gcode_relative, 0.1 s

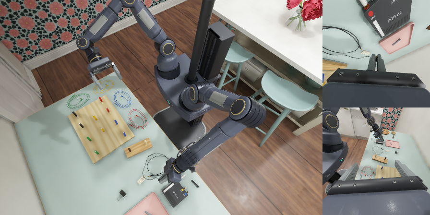R 462 -59 322, -15 86 -49, 94 28 21, 110. L 447 452 91, 68 1 -73, 38 84 37, 5. Camera 507 564 1043, -24 -44 -87, -88 48 0

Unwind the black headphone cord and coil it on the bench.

T2 G91 G1 X-6.2 Y0.5 Z-6.0 A-3.9 B0.8 C2.2 S0.0
